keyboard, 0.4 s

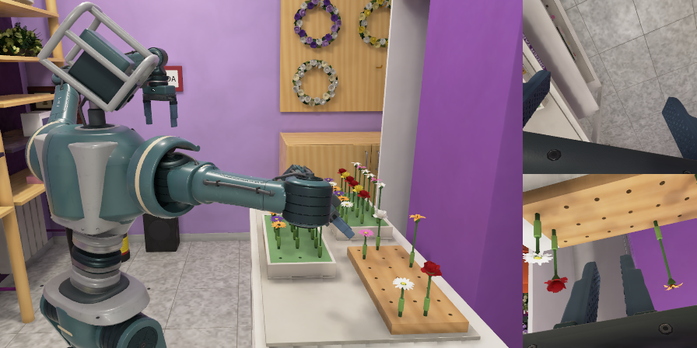R 231 425 964, 70 71 2, -3 1 100, 22. L -338 174 1300, 0 100 0, -83 0 55, 110. Base. Camera 639, 0 26 96, 100 0 0

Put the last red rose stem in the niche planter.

R> d59 f13 s72
